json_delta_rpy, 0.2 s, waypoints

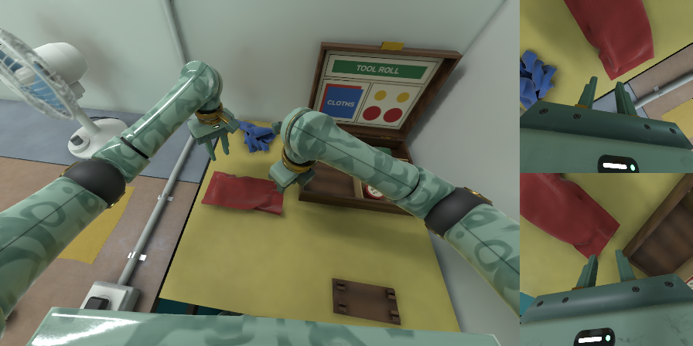R 443 -52 878, 13 6 -99, 68 -73 5, 33. L 544 143 873, -11 -4 -99, -62 79 4, 33. Base. Head 3 54. Camera 153 4 1329, 58 3 -81, 5 -100 0

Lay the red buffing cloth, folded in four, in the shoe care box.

{"right": {"position": {"x": -3.5, "y": 16.9, "z": -3.5}, "rotation": {"roll": 0.5, "pitch": -0.4, "yaw": -6.5}}, "left": {"position": {"x": -4.8, "y": -11.3, "z": -3.6}, "rotation": {"roll": -0.6, "pitch": 0.5, "yaw": -6.0}}, "base": {"forward": 0.1, "left": 0.0, "turn_left": 0.0}, "head": {"pan": 0.1, "tilt": 0.0}}
